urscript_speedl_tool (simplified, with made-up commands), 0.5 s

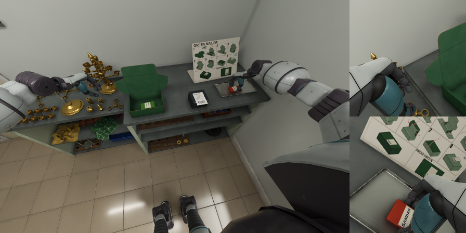R 495 665 737, 4 99 -13, -28 14 95, 60, tips 22 16 153, 30 95 155, 6 98 155. L -470 496 517, 26 95 17, 2 17 -98, 26, tips 22 -35 153, 30 -81 155, 6 -81 155. Base. Camera 694, 0 83 56, 100 0 0

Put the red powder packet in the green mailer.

right: speedl(in_tool([-0.009, -0.016, -0.031, -0.26, 0.00, 0.00]), a=5)
right: rq_move(108)
right: set_thumb([0.000, -0.001, 0.000])
right: set_index([0.000, 0.009, 0.000])
right: set_middle([0.000, 0.009, 0.000])
left: speedl(in_tool([0.000, 0.000, 0.000, 0.00, 0.00, 0.00]), a=5)
left: rq_move(200)
left: set_thumb([0.000, 0.000, 0.000])
left: set_index([0.000, 0.000, 0.000])
left: set_middle([0.000, 0.000, 0.000])
set_base([0.000, 0.000, 0.000])
